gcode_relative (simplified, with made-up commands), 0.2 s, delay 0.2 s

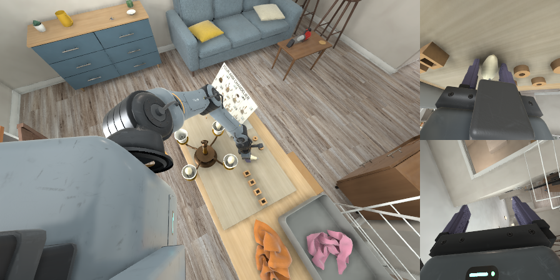R 579 -395 1560, 98 -5 18, 18 24 -95, 94. L 449 399 831, 34 -9 -94, 24 97 0, 46. Base. Head 85 63. Camera 165 62 1803, 4 44 -89, 100 -9 0

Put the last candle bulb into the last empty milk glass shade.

T2 G91 G1 X0.0 Y0.0 Z0.0 A0.0 B0.0 C0.0 S38.4
